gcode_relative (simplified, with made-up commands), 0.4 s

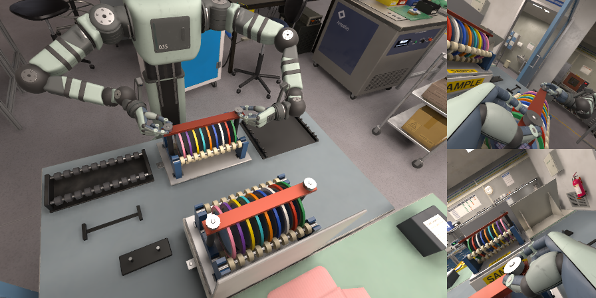R 479 -127 181, 55 82 -14, 83 -55 0, 15, tips 13 19 104, 13 56 106, 6 38 53, -8 35 47. L 490 134 181, -68 -72 -14, -73 69 1, 15, tips 14 -18 105, 13 -52 103, 6 -38 52, -9 -36 47. Base. Camera 1009 -220 734, -55 32 -77, 41 91 9

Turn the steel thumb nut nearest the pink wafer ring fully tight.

T1 G91 G1 X0.9 Y1.3 Z2.6 A0.3 B-0.5 C7.5 S21.2
T1 M100 (thumb) 1.1 -7.2 -0.9
T1 M100 (index) -0.2 6.6 -0.6
T2 G91 G1 X0.6 Y2.4 Z3.3 A0.0 B0.0 C0.0 S20.4
T2 M100 (thumb) 0.2 5.4 -0.9
T2 M100 (index) -0.2 -5.9 0.5
